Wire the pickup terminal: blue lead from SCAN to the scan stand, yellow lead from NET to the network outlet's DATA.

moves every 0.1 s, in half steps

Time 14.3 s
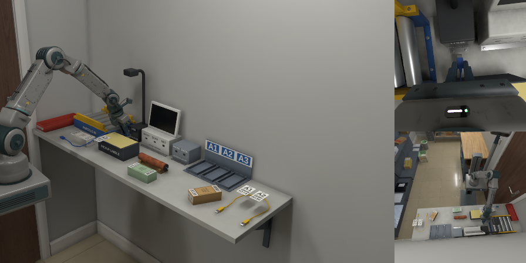C522 R420716754526592529575499434015e353606692

R504500506502500495500
R508498512503500488500
R510498516503498484500
R512498517502498486500
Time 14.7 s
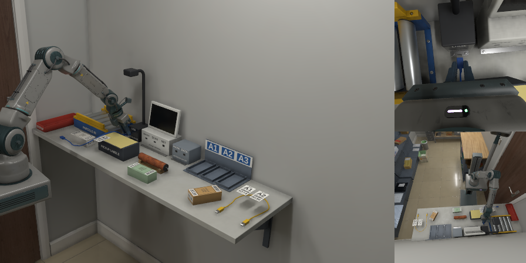C522 R421715756533589531575495434015e351607694

R512500512502500490500
R509504509
R507506508
R506506507
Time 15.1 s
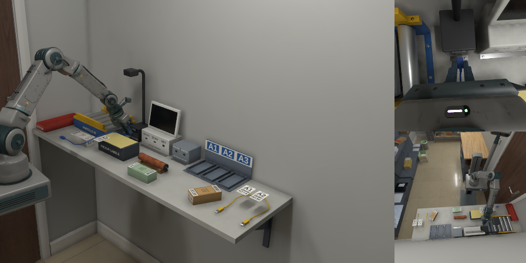C522 R423716759536588531575492434015e350608696

R505502504
R503500503
hold
R502500501502500501500
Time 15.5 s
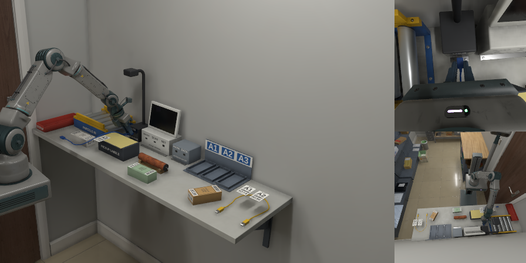C522 R424716759536588531575493434015e350609696

hold
hold
R507500508501500498500
R515498516502500496500
